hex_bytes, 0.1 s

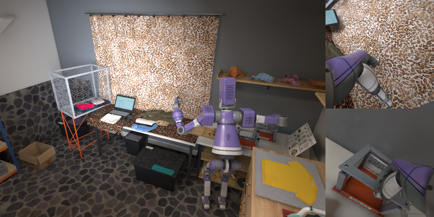R 1230 1179 1951, 0 100 5, 46 -4 88, 20, tips 16 29 124, 23 64 126, 7 64 125, -10 38 58. L 242 918 2192, 77 2 63, 64 0 -77, 96, tips 15 12 123, 21 -106 124, 4 -106 125, -13 -107 122. Base. Camera 1340, 0 43 90, 100 -1 0

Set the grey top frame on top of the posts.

8007FF81F800800800F16800800800800800800800800800800800800800800800800800800000800800800800800800800800800800800800800800800
